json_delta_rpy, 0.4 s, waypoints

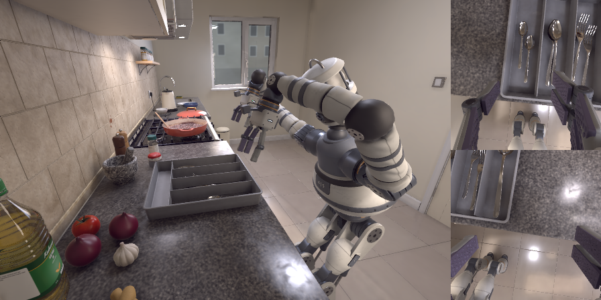R 364 -283 1091, 40 6 -91, 15 -99 0, 120. L 423 54 1082, 39 4 -92, 10 -99 0, 72. Camera 621 655 1340, -18 -91 -37, -98 20 -2

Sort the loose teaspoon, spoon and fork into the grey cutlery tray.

{"done": true}
